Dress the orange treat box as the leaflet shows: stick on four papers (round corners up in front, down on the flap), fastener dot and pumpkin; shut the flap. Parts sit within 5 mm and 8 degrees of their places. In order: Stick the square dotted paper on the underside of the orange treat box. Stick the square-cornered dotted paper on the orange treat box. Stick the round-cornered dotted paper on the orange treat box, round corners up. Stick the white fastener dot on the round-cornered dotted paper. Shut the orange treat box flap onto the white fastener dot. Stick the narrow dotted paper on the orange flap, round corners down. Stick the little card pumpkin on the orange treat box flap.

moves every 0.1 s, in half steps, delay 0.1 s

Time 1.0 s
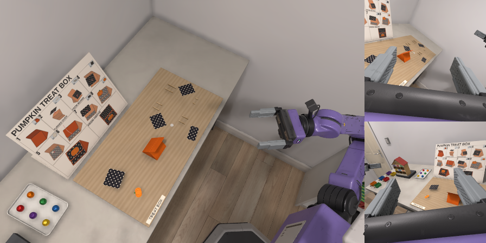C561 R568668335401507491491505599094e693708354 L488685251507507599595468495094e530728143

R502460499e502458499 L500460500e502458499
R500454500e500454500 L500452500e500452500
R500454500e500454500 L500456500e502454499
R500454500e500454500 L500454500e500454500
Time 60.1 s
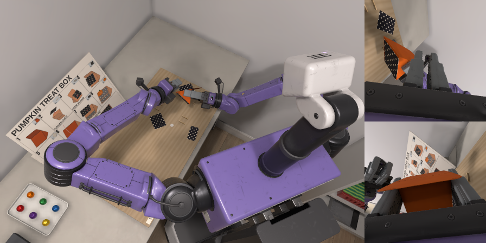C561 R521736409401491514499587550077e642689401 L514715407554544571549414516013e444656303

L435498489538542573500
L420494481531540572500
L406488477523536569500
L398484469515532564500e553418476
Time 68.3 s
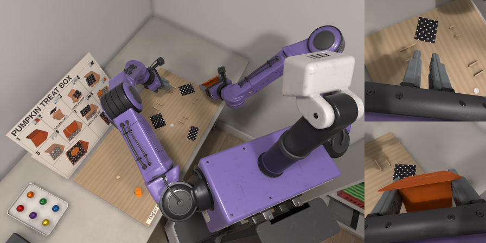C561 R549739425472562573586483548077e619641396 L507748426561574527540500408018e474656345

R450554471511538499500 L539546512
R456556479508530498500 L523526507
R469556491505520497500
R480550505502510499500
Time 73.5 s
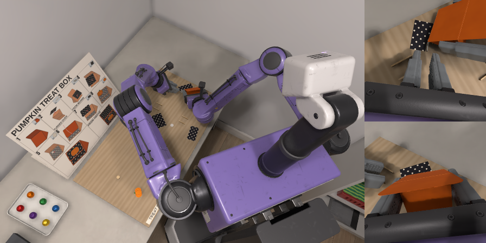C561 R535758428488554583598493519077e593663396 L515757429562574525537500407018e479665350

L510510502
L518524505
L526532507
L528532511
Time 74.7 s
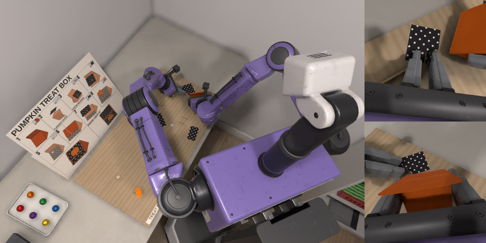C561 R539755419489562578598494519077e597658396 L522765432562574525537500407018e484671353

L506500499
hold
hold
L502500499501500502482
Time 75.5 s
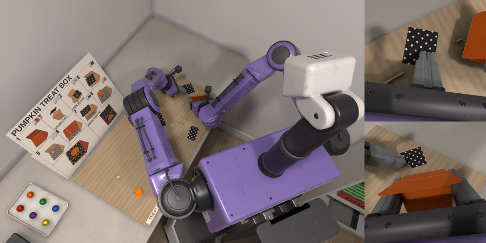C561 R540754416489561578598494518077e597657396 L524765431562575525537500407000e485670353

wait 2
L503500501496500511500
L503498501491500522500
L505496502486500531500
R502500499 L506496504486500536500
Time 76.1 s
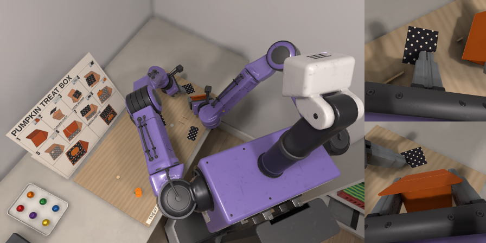C561 R540754416489561578598494518077e597657396 L524765431557579523537500407000e488668354

L508494503485500538500
L505492502485500538500
L505488502487500533500
L505486502491500527500e547490501
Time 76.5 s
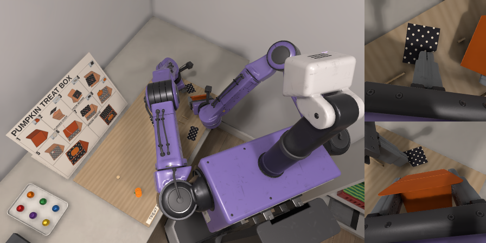C561 R541754416489561578598494518077e597657396 L525764432537592515537500407000e502663357

L504482503494500516500e522492500
L504480503496500511500e510490497
L505480502e506490499
L507478501498500505500e504488498
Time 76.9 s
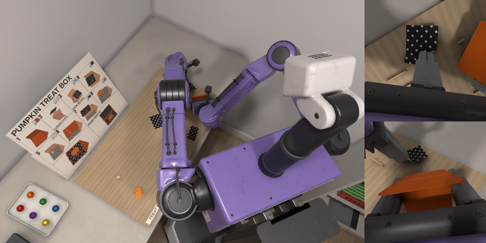C561 R541754416489561578598494518077e597657396 L526761432524596510538500407000e508661357

L507468501e496482495
Re496496495 L503456501e488474495
L500440500e482464491
L500430500
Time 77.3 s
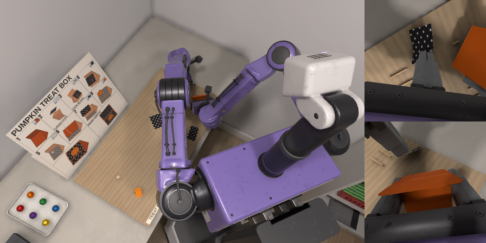C561 R541754416489561578598494518077e597657396 L527755433522597509538501407000e508658356

L500436500
L502450499
L502470499
hold
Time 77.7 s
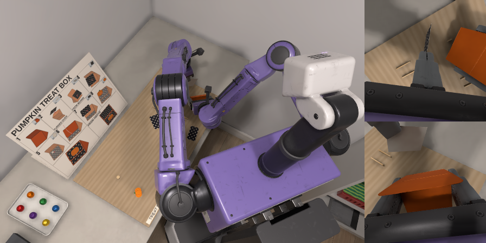C561 R540754416489561578598494518077e596656395 L527743433522597510538501407000e506650354

hold
hold
R495496498500490500500 L492494497498494492500
R488494497498480501500 L485488492498488483500
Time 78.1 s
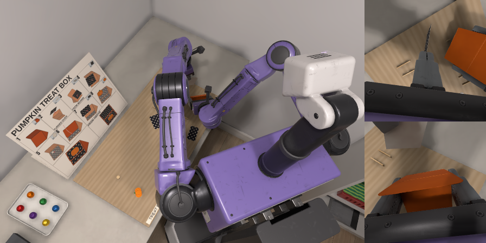C561 R540754416489561578598494518077e596656395 L527741433522597509538500407000e506649353

R481490498496470502500 L477482489499482476500
R478488495496466502500 L472478487500478469500
R477486493497462504500 L469476486499476467500
R477484493495462504500 L469474486499474465500
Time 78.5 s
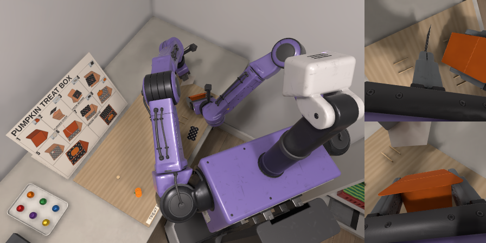C561 R538752415476563574594495534077e601654397 L523739431534593512547494412000e498647351

R477484493495460504500 L469474486499476465500
R479486493495462503500 L469474486499476465500
R481488494496466502500 L467474487499476465500
R485490496497472504500 L469476486499476465500
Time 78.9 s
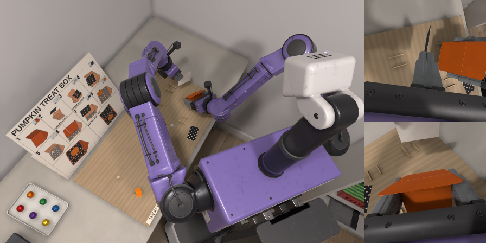C561 R533750414457564564582498557077e609652399 L517734428552583519558482421000e484645346

R492494497 L482488477499480471500
L499502470498484479500
R500500500500498500500 L518516464
L526524463
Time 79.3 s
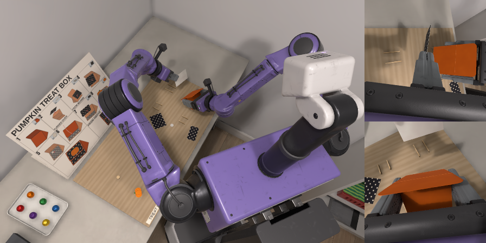C561 R531748413449564557574500567077e614652400 L514731425564572526564470429000e473645340

L532528465498500496500
L531528467496500495500
L526524472495500494500
L521516474492500493500
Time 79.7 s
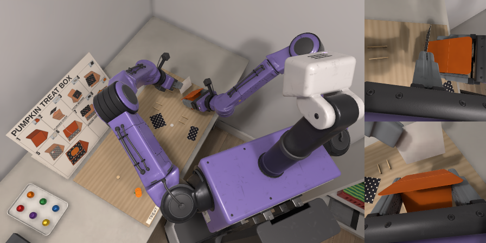C561 R531748413448564557574500567077e614652400 L519736418566571526564467430000e471645338

L517508481491500491500
L514504484489500492500
L512502488488500490500
L508502489488500490500
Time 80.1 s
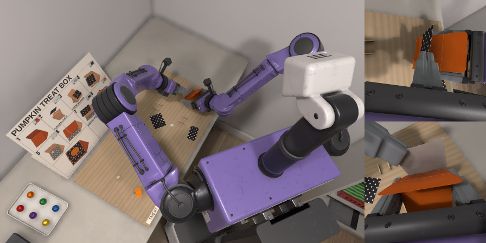C561 R531748413448564557574500567077e614652400 L523738414569568523562460433000e471647339

L505502493492500493500
hold
hold
hold
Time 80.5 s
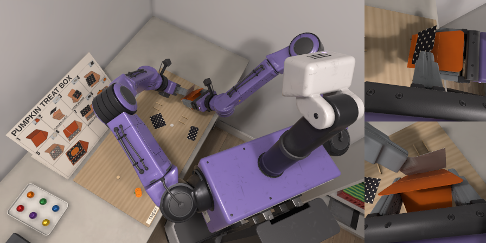C561 R531748413448564557574500567077e614652400 L524739413572566519560453435000e470648339

L501506502491506509500
L499512503483510515500
L503514501481508511500
R502500499 L504512498486504503500
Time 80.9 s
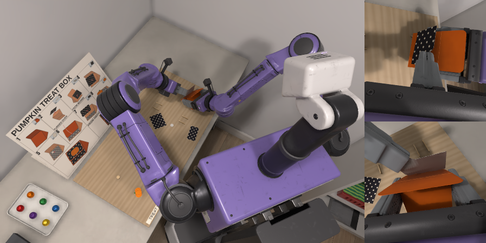C561 R531748413448564557574500567077e614652400 L524740413570570514560453435000e474648342

L505508493492500497500
L505506491
L506504490
L507504492
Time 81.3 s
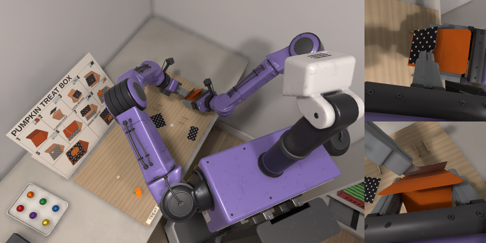C561 R531748413448564557574500567077e614652400 L524742412570571508560449438000e476649344

L508504494
L508506494
hold
hold
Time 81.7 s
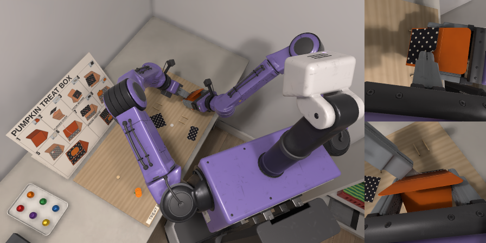C561 R532749413448564557574500567077e614652400 L526742411569571508560449438000e476649343

hold
R497496504
hold
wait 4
L504502498500502500513
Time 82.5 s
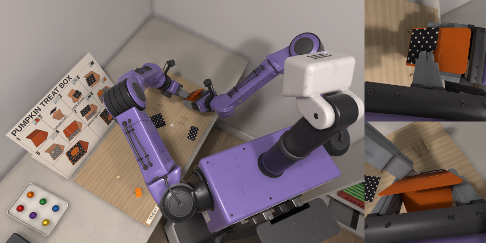C561 R532749413448564557574500568077e614652400 L526742411569571508560449438000e476649343

L502500499
hold
L501500497
L492498493
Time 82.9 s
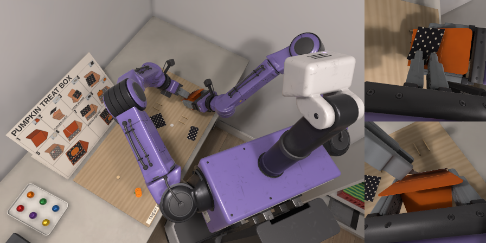C561 R532748413448564556574500568077e614652400 L525742411569572509560450438012e476649343

L480496485
L461490479
L445484478
L429474492
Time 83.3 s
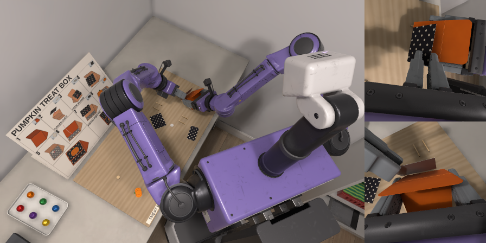C561 R531748413448564557574500567077e614652400 L520741409569571508559449438013e474648342

L428468502
L448476508
L478488504
hold
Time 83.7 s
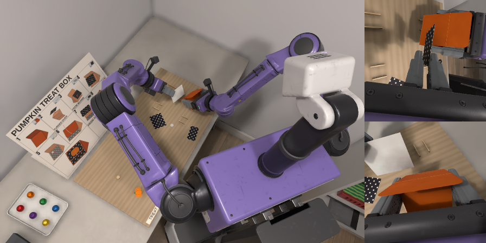C561 R531748413448564557574500567077e614652400 L509736409570571508559449438013e470646338

hold
hold
hold
hold
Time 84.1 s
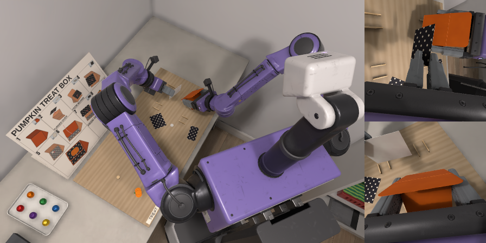C561 R531748413448564557574500567077e614652400 L509736409570571508559449438013e470646338

hold
L500500500
hold
hold
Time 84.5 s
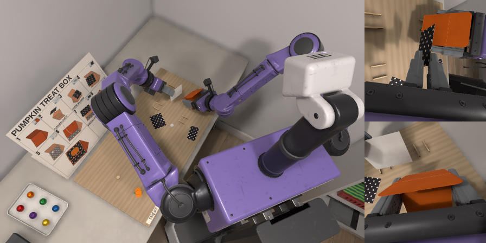C561 R531748413448564557574500567077e614652400 L509736409570571508559449438013e470646338

hold
hold
hold
hold
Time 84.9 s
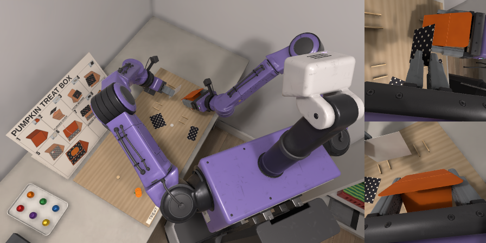C561 R531748413448564557574500567077e614652400 L509736409570571508559449438013e470646338

hold
hold
hold
hold
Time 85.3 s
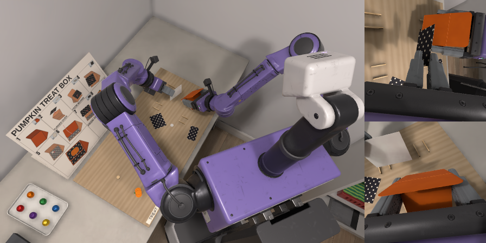C561 R531748413448564557574500567077e614652400 L509736409570571508559449438013e470646338

hold
hold
hold
hold
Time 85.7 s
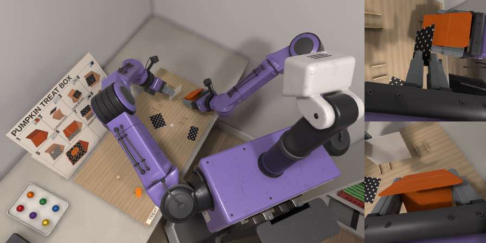C561 R531748413448564557574500567077e614652400 L509736409570571508559449438013e470646338

hold
hold
hold
hold
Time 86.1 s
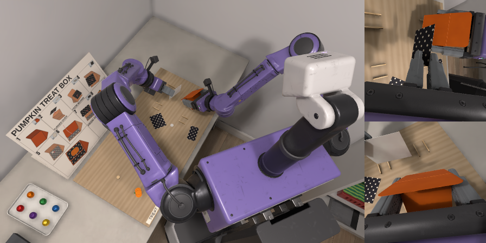C561 R531748413448564557574500567077e614652400 L509736409570571508559449438013e470646338

hold
hold
hold
hold
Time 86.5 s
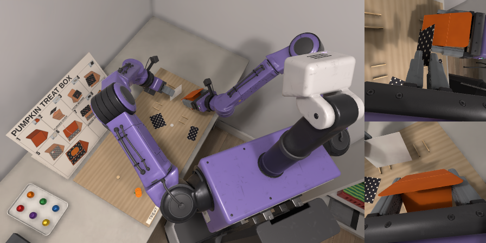C561 R531748413448564557574500567077e614652400 L509736409570571508559449438013e470646338

hold
hold
hold
hold
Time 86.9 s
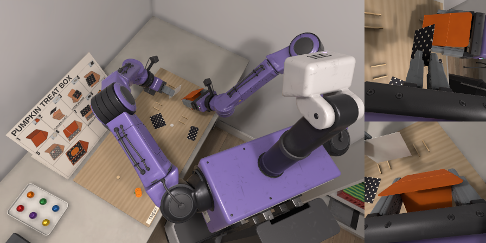C561 R531748413448564557574500567077e614652400 L509736409570571508559449438013e470646338

hold
hold
hold
hold
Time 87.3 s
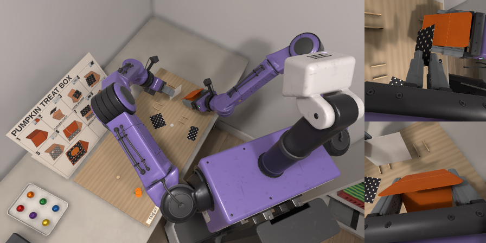C561 R531748413448564557574500567077e614652400 L509736409570571508559449438013e470646338

hold
hold
hold
hold
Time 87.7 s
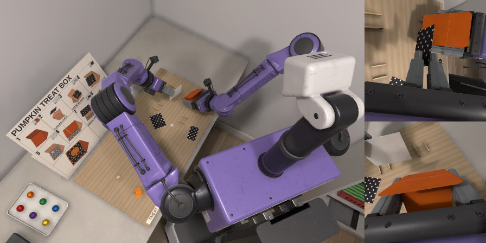C561 R531748413448564557574500567077e614652400 L509736409570571508559449438013e470646338

hold
hold
hold
hold
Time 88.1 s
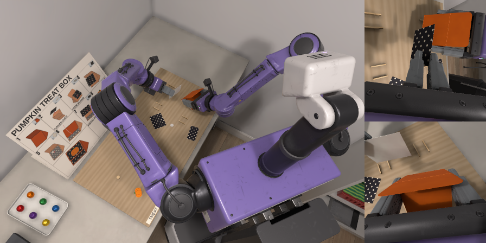C561 R531748413448564557574500567077e614652400 L509736409570571508559449438013e470646338

hold
hold
hold
hold
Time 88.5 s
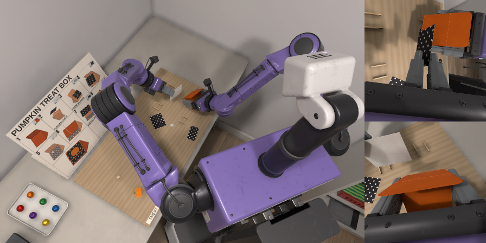C561 R531748413448564557574500567077e614652400 L509736409570571508559449438013e470646338

hold
hold
hold
hold
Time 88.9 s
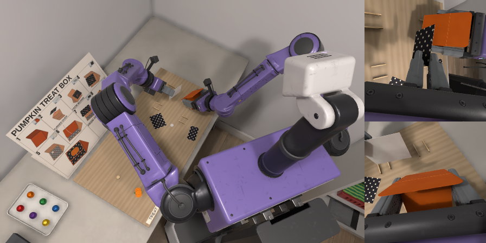C561 R531748413448564557574500567077e614652400 L509736409570571508559449438013e470646338

hold
hold
hold
hold
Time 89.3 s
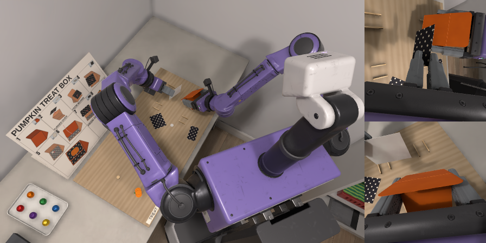C561 R531748413448564557574500567077e614652400 L509736409570571508559449438013e470646338

hold
hold
L500500500500500500487
hold
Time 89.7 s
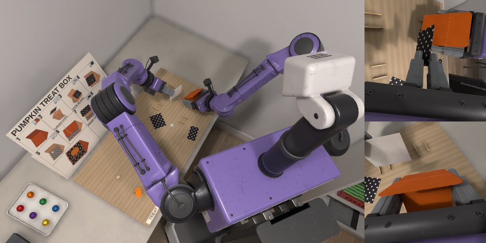C561 R531748413448564557574500567077e614652400 L509736409570571508559449438013e470646338

hold
hold
hold
hold
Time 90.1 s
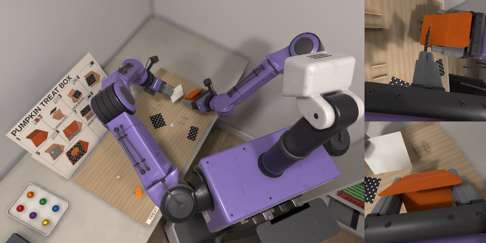C561 R531748413448564557574500567077e614652400 L509736409570571508559449438000e470646338

hold
L505498506503500501500
L515498517509500505500
L527496532518498509500
L534494541521498512500e516490506
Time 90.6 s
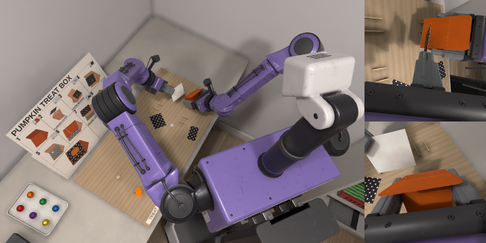C561 R531748413448564557574500567077e614652400 L510736411568572510560452436000e471646338

L534492543522498514500
L530492539521500512500
L528500520512500505500
L528514493501500497500
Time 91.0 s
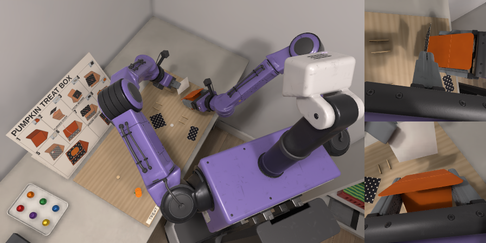C561 R531748413448564557574500567077e614652400 L517735419562575521564466431000e474644339

L525522479490498489500
L522518476483498484500
L517512481480500481500
L514506484479500479500
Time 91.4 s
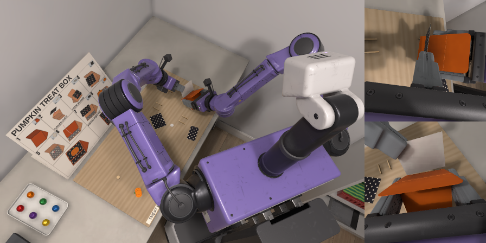C561 R531748413448564557574500567077e614652400 L521738415568572516562457434000e474646341

L510504488480500481500
L507502492481500483500
L505504493483500484500
L504504494484500486500
